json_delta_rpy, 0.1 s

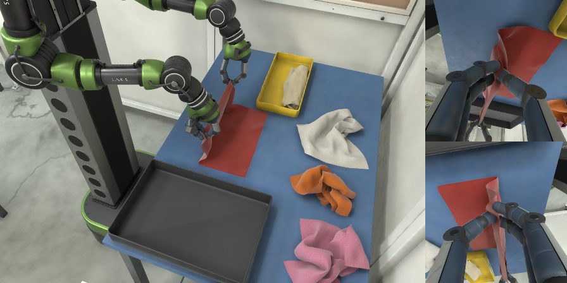R 402 -93 137, -6 14 -99, -100 2 6, 0, tips 0 -6 145, 12 3 146, -12 4 146. L 397 163 138, -5 -27 -96, 98 16 -10, 0, tips 0 5 146, 12 -3 146, -12 -4 148. Base. Camera 678 -722 892, -24 61 -75, 93 37 0

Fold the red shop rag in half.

{"right": {"position": {"x": 9.4, "y": -0.3, "z": -4.7}, "rotation": {"roll": 0.0, "pitch": 1.7, "yaw": 0.2}}, "left": {"position": {"x": 9.2, "y": 1.1, "z": -4.6}, "rotation": {"roll": 0.3, "pitch": 1.8, "yaw": -0.5}}}
